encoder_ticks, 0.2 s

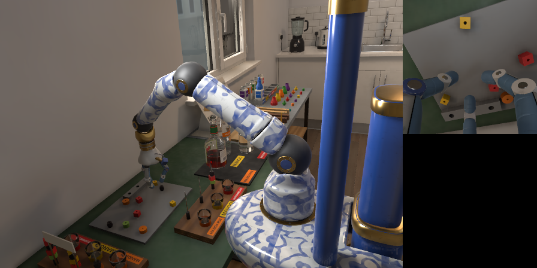R joints -6 47 -16 85 15 51 -62, 593 -47 97, -1 0 -100, 69 72 -1, 38, tips 0 -27 147, 24 13 147, -23 13 147. Torso joints 535. Base. Camera -103 709 707, 48 -79 -39, -87 -48 -9
1984,2586,1865,3011,2218,2624,1348,38,0,-27,147,24,13,147,-23,13,147,535,0,0,2048

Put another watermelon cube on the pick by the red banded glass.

1965,2668,1866,2885,2229,2663,1421,38,0,-27,147,24,13,147,-24,13,147,535,0,0,2048
